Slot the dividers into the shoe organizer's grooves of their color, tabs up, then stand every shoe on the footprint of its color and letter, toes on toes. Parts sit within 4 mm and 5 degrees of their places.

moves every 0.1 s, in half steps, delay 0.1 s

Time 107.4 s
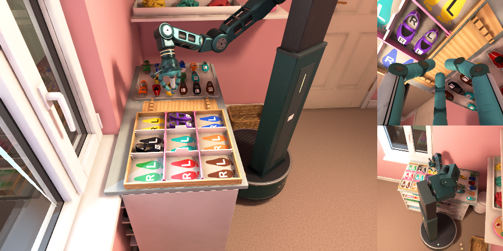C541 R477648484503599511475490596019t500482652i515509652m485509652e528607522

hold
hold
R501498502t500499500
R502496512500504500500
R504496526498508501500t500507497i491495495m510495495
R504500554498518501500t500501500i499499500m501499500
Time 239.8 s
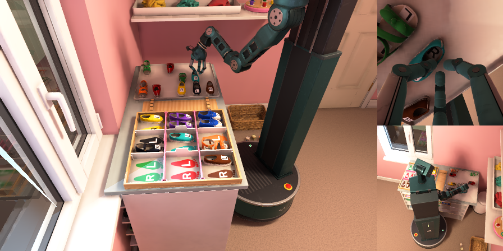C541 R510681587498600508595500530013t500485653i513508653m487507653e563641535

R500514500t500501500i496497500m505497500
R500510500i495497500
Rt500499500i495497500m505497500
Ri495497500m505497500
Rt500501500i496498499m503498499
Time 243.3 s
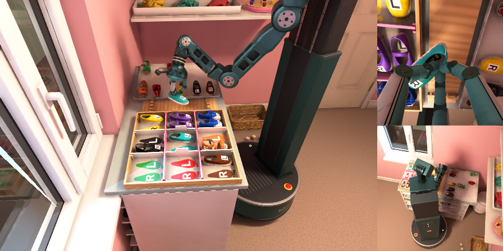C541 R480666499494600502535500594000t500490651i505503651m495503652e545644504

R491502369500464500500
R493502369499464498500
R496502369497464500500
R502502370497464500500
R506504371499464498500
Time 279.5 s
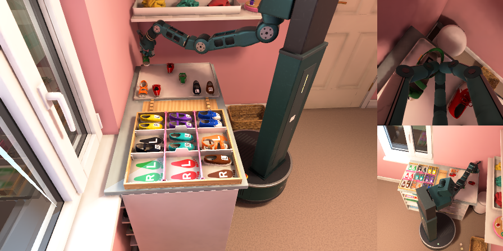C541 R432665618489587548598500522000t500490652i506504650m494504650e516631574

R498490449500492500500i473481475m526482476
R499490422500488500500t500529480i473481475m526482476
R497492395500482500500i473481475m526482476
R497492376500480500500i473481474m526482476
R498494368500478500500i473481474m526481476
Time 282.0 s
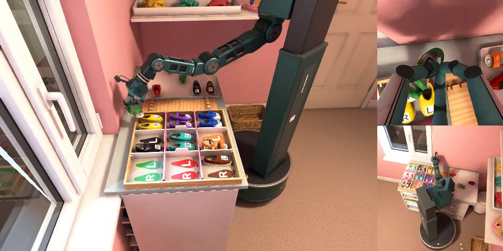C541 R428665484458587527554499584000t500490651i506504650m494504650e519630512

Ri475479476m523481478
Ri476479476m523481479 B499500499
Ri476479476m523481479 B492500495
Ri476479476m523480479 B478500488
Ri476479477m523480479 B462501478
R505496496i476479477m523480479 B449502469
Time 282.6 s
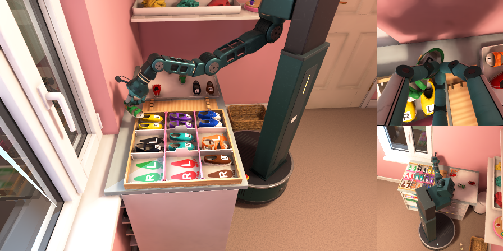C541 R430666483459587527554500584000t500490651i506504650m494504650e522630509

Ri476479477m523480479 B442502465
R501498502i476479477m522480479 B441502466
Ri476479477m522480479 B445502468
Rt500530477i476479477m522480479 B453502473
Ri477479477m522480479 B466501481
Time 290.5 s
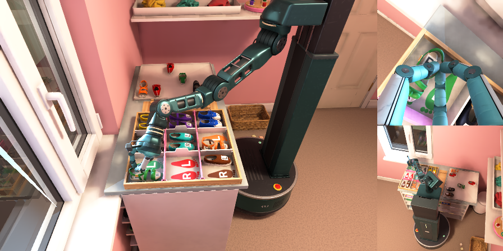C541 R447680397452587485479506598000t500490651i507504650m493504650e523634462

R500500500t500501500i499500500m501500500
Rt500499500i501500500m499500500
Rt500499500i501501500m499501500
Rt500499499i501501499m499501499
Rt500499499i502501500m498501500
Rt500496500i506503501m494503501
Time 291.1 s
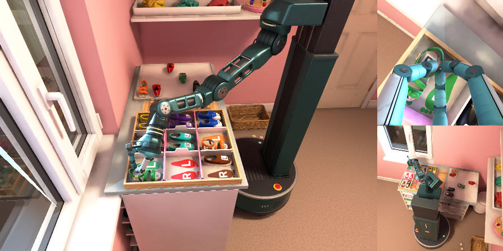C541 R447680397452587485479506598005t500486652i509505651m491505651e523634462

Rt500495500i507504501m492505502
Ri505503501
Rm497502501
Rt500500501
Ri501501501
R500498500
hold
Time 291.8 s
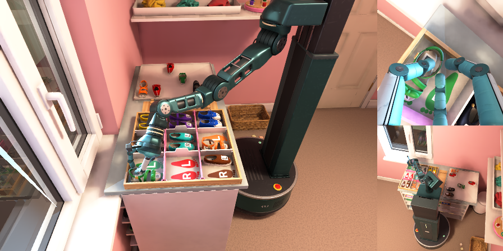C541 R447680396453587485479506598021t500481653i516509652m483510652e523634462

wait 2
R500496500
R500492500
R500482500
R501474502
R500464500
R500460503t500503500i497499500m502499500
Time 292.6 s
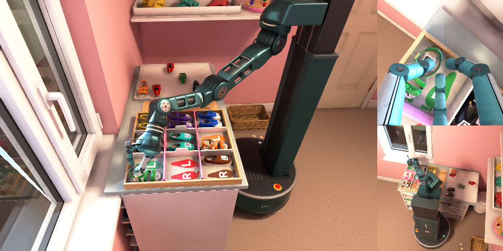C541 R447677396452587485479506598021t500481653i516509653m483510652e523633462

R499468511499502498500t500504498i496498498m504498498
R498482528500508497500t500512495i486492493m514492493
R496492554502516493500t500502499i498499499m501499499
R492492580502524490500t500506497i492495496m508496496
R490492608501532486500t500495503i506503504m495503504
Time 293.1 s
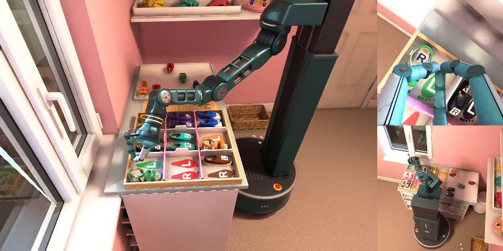C541 R447670404454588489487506599004t500489650i508505649m491505649e523638466

R490492627501536483500t500501500i499499500m501499500
R488496637502540480500t500495502i506503503m495503503
R487498639502542480500t500497501
R487498639500540482500
R489498641497540481500t500499501
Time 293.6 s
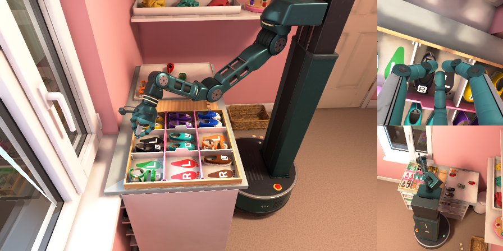C541 R444669435465594501518505598011t500486652i512507652m488507651e520645477

R489498641496540483500
R489500641496542483500
R487500639493542482500
R487500639491540484500
R487500639491540484500
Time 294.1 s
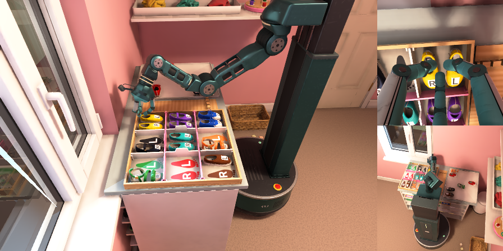C541 R442669471483598506553504585013t500485652i513508652m487508652e516648495

R489502641490540485500
R489502641490540485500
R489504641490540488500
R489504641488540489500
R489506641487540490500
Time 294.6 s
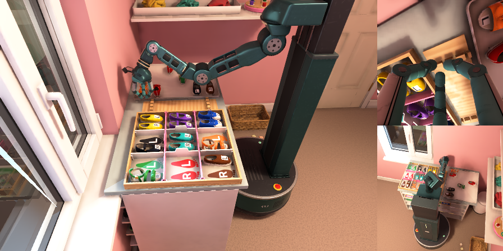C541 R439670508497600500580502560013t500485652i513508652m487508652e512644515

R489506641487540490500
R488506637485538492500
R490508621488534495500
R495510599489528496500
R497510568493520498500
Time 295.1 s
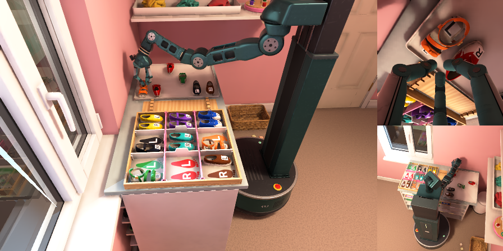C541 R436671543504599487596500529013t500485652i513508652m487508652e511633536

R497508542497512500500
R497506518500506500500
R498502504500502500500
hold
hold
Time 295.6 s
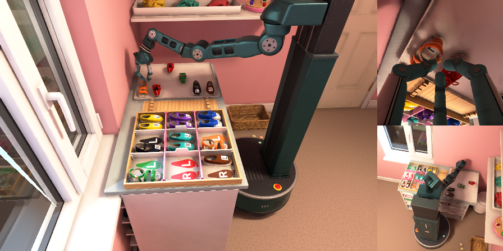C541 R436673553504598482598500519013t500485652i513508652m487508652e511628542

hold
R500500500
R500508500
R498520501
R498528501
R500528500
R500524500
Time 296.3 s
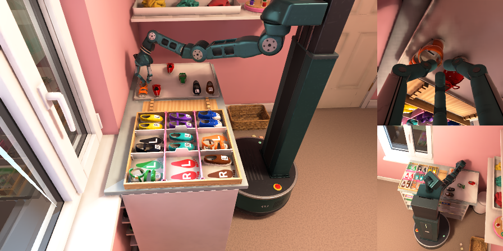C541 R435676553504598483598500519013t500485652i513508652m487508652e511628542

R500520500
R500512500t500505500i496498500m503498500
R500508500m499500500
Rt500505500i496498500
Rt500499499i496498500
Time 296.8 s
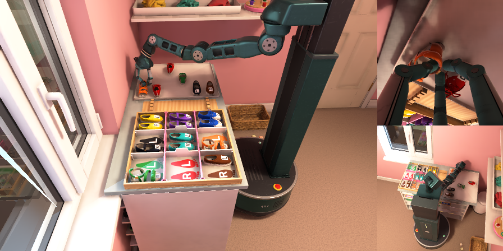C541 R435681553503598483598500519010t500488653i511506652m487507652e512629542

Rt500502499i499499499m501499500
Rt500513493i486492491m515491492
R500498500t500524486i474485479m527484481
R500492500t500530479i467481470m533481471
R500480500i470482472m531482473
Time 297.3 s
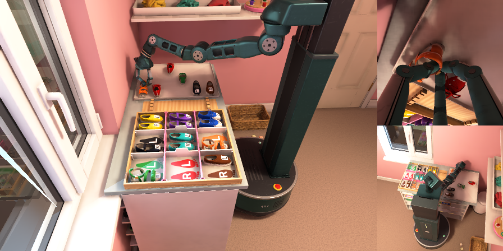C541 R435681553504598483598500519004t500489652i507504651m489506651e512629542

R500466500i472483474m529483475
R500452500t500529480m529483475
R500442500m529483475
R500446500
R500458500
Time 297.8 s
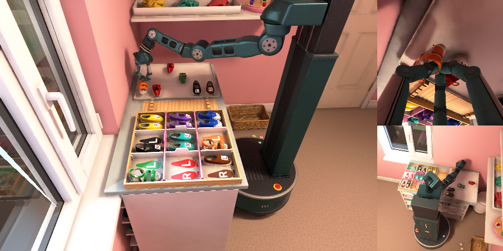C541 R435672553503598483598500519001t500490652i505503650m491505650e511627542

R502476499i473483475m528482475
R500488500i473483475m528482475
Ri473483475m528482475
Ri473482475m528481475
Ri473482475m528481475
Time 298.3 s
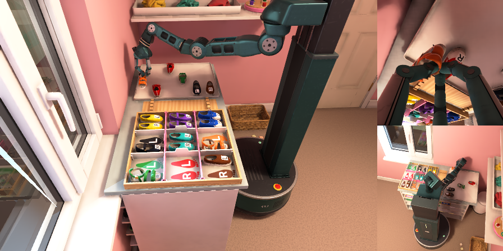C541 R435666553503598483598500519001t500490652i505503650m491505650e510624542

R500498500i473482475m528481475
R500488500i474482475m528481475e500488500
R500476500i474482475m528481475e500476500
R500462500i474482475m528481475e500464500
R502454499i474482475m528480475e500458500
R500446500i474481476m527480475e500452500
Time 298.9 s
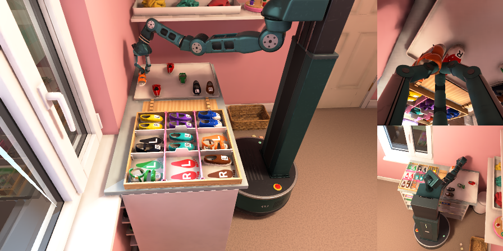C541 R435660553504598483598500519001t500490652i505503650m491505650e510620542

R500452500i474481476m527480475e500454500
R500456500i474481476m527480475e500456500
R500458500i475481476m527480475e500458500
R500460500i475481476m527480475e500460500
R500458500i475481476m527480475e500460500
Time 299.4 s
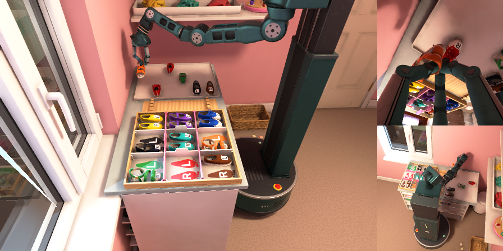C541 R435648553503598483598500519001t500490652i505503650m491505650e510608542

R500462500i475481476m527480475e500462500
R500460500t500530479i475481476m527480475e500462500
R500462500i475481476m527479475e500464500
R500466500i475481476m527479475e500466500
R502466499i476481476m527479474e500466500
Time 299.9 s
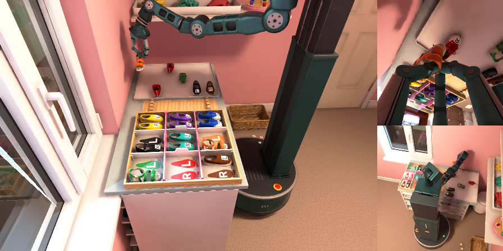C541 R435638553503598483598500519001t500490652i505503650m491505650e510598542

R500462500i476481477m526479475e500462500
R500464500i476481477m526479475e500464500
R500466500i476480477m526479475e500464500
R500464500i476480477m526479475e500462500
R500462500i476480477m526479475e500462500
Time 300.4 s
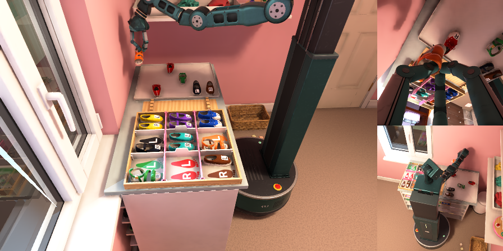C541 R435628553504598483598500519001t500490652i505503650m491505650e510589542

R500468500i476480477m526479475e502466499
R502482499i477480477m526479475e502476499
Ri477480477m526479475
Ri477480478m526479475
Ri477480478m526479475
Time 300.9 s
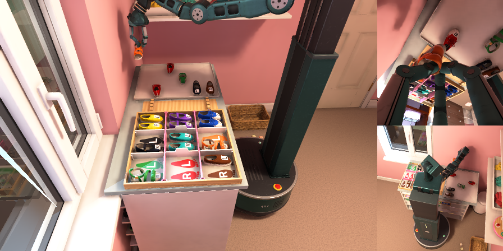C541 R435623553504598483598500519001t500490652i505503650m491505650e510581542

Ri477480478m526479476
Ri477480478m525479476
R502498499500498500500i477480478m525478475
R506498492500496500500i478480478m525478475
R514500480500492503500i478480478m525478475
R525504465500486503500i478480479m525478476
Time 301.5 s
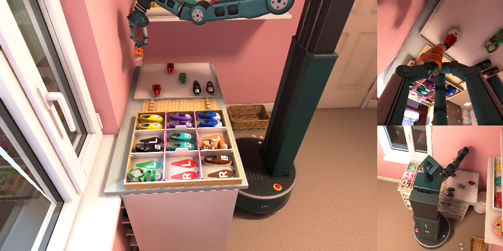C541 R436623552504598483598500521001t500490652i505503650m491505650e510582542

R543512445500476503500i478480479m525478476
R560522423498466504500i478480479m525478476
R573532404498458504500i478480479m525478476
R579536396500454506500t500530478i478480479m525478476
R582538393500452506500i479480479m525478476
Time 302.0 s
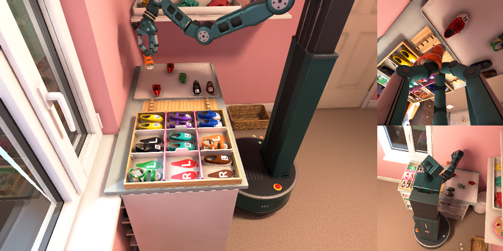C541 R450628534504599484588504547001t500490652i505503650m491505650e517603535

R582540393498452504500i479480479m525478476
R581540394497452503500i479480479m524478476
R581542394498452504500i479480479m524478476
R581544394498452504500i479480479m524478476
R581544394497454503500i479479480m524478476
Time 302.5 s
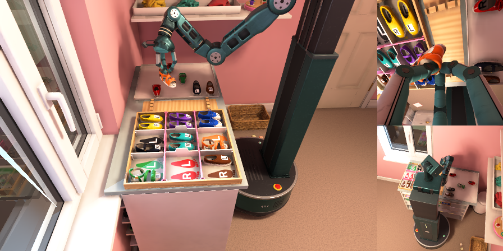C541 R471639507505599486561508579001t500490652i505503650m491505650e529623522

R581544394497454503500i479479480m524478476
R579544396496454501500i480479480m524478476
R579546396497454500500i480479480m524478476
R578546397499454498500i480479480m524478476
R579546396497454497500i480479480m524477476
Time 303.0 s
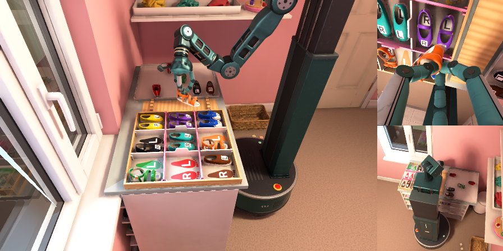C541 R492651480508599487524510597001t500490652i506503650m491505650e543634509

R578548397499454493500i480479480m524477476
R571546405502458490500i480479480m524477476
R559542418504464489500i480479480m523477476
R546536437504472489500i480479480m523477476
R530526458502482490500i481479481m523477477
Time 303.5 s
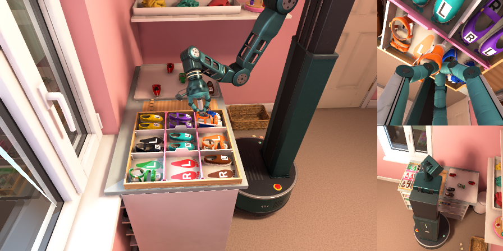C541 R511663456519598494488508599001t500490652i506503650m491505650e552638499

R516514479500490494500i481479481m523477477
R506506492i481479481m523477477
Rt500531478i481479481m523477477
Ri481479481m523477477
Ri481479481m523477477
R500504500500502503500i481479481m523477477
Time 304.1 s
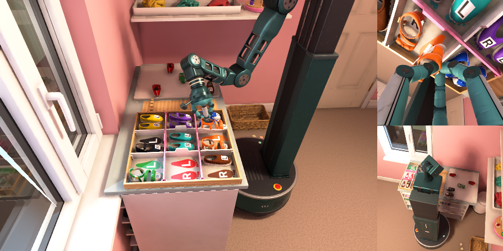C541 R514665452522597497481508598001t500490652i506503650m491505650e553638496

R503514497501502507500i481479481m523477477
R506522498501500510500i482478481m522477477
R503522500i482478481m522477477
R500526500i482478481m522477477
R498536501i482478481m522477477
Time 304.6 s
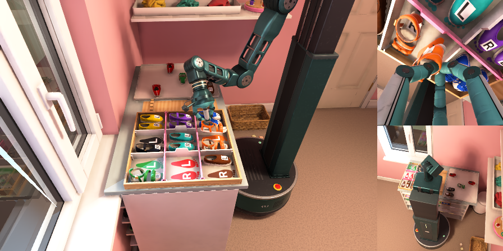C541 R515669452517598497481507598001t500490652i506503650m491505650e557639497

R500540500i482478481m522477477
R500536500i482478481m522477477
R500526500i482478482m522476478
R500518500i483478482m522476478
R500510500i483478482m522476478
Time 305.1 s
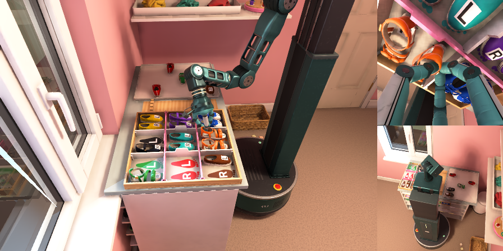C541 R515678452518598497481507598001t500490652i506503650m491505650e559640498

R500506500i483478482m522476477
Rt500518489i489488491m514487489
Rt500502499i499499499m501498499
Rt500499500i501500500m499500500
Rt500499500i501501500m499501500
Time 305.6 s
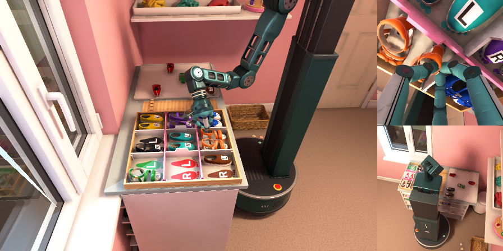C541 R515680452517598497481507598003t500489652i506504651m490506651e559640498

Rt500499499m499501499
Rt500499499i502501500m498501500
Rt500496499i507504500m495503500
Rt500495500i509505501m494503501
Ri506504501m496503501
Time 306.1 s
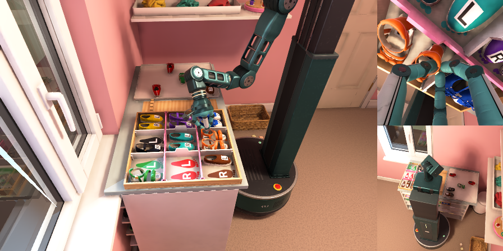C541 R515680452517598497481507598011t500485652i510506651m487508651e559640498

Rt500499501m499501502
Ri501501501
hold
hold
hold
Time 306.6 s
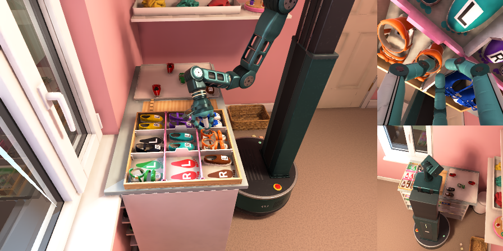C541 R515680452517598497481507598021t500482653i516509652m483510653e559640498

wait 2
R500496500
R500492500
R500486500
R500482500
R500474500
R501470502t500503500i498499500m503498500
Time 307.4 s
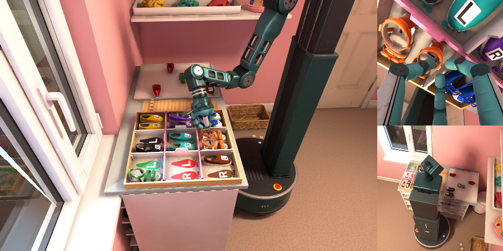C541 R515677452517598497481507598021t500482653i516509652m483510653e559640498

R502476512500504500500t500504498i496498498m505497498
R505484525501512502500t500512495i486492493m515491492
R509488550501522502500t500501499i499499499m502499499
R514488575501532502500t500506498i493496497m508496496
R519492602503544500500t500495503i505503504m494504504
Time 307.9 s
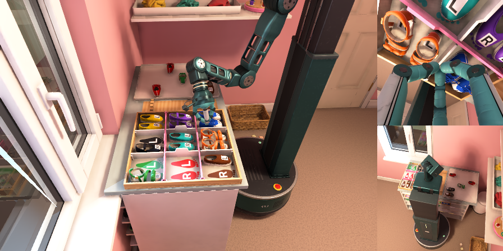C541 R515671457516599496489506599002t500490650i508505649m493504649e561641500

R520492619504552502500t500501500i498499500m502499500
R522494628504556502500t500495502i505503503m494503503
R522496628504556502500i503502502
R524498630504556502500
R524498630506556500500
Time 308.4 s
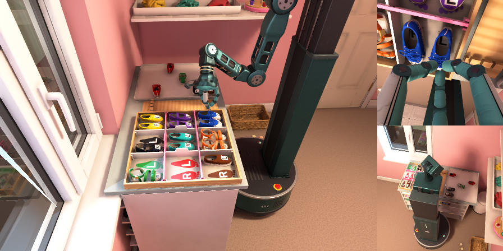C541 R520669487511599491534505594010t500486652i512507652m489506651e577646510

R522500628506556500500
R521502629506556500500
R522502631507556499500
R522504631507558499500
R521506629507556499500
